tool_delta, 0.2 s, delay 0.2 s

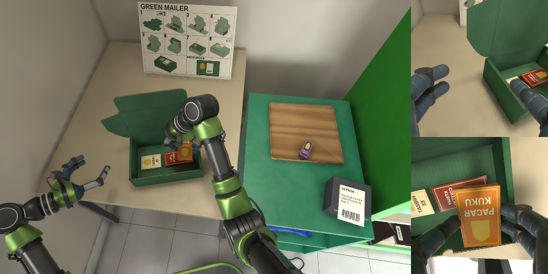R -99 745 380, 1 100 0, 100 -1 2, 45, tips 0 -31 145, 12 31 147, -12 31 146. L -380 694 297, 29 38 88, 95 0 -31, 74, tips 0 47 145, 12 -45 147, -12 -45 147. Base. Camera 859, -3 87 49, 100 4 0

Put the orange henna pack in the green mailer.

R499458555501500486485t500515497i500487497m500487497 L500500500500500500501t500500500i500500500m500500500 B500500500
